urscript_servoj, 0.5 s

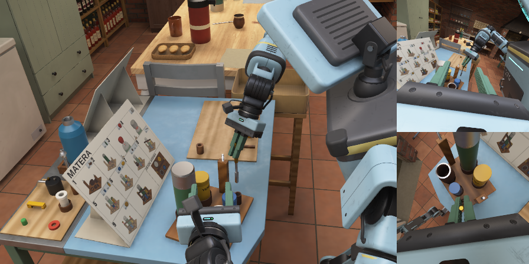R joints 139 40 -114 130 -98 47 36, 427 -67 206, 28 42 -86, 84 -54 0, 7. L joints 42 52 17 117 -49 75 -36, 408 281 384, 20 -98 -7, -98 -21 5, 57. Torso joints 430. Base. Camera 254 812 909, 25 -78 -57, -96 -25 -8
servoj([2.4299, 0.7038, -1.9821, 2.2626, -1.7052, 0.8176, 0.6319]) # right
rq_move(239) # right
servoj([0.7399, 0.9020, 0.2979, 2.0364, -0.8552, 1.3027, -0.6346]) # left
rq_move(123) # left
set_torso([0.430])
set_base([0.000, 0.000, 0.0000])

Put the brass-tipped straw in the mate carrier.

servoj([2.4295, 0.6842, -1.9797, 2.2565, -1.7133, 0.8145, 0.6511]) # right
rq_move(254) # right
servoj([0.7416, 0.9029, 0.2986, 2.0367, -0.8542, 1.3021, -0.6335]) # left
